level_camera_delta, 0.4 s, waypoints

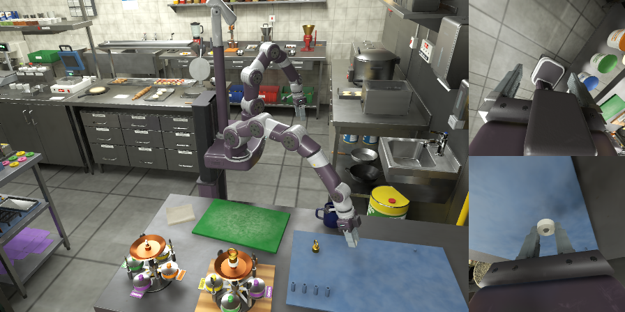R 433 982 988, 29 93 -22, 60 0 80, 32. L 364 807 1867, 15 98 -15, 10 -16 -98, 94. Base. Camera 1041, -2 50 87, 100 5 0

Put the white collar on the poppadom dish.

R363443480501527501490 L500500500500500500500 B500500500
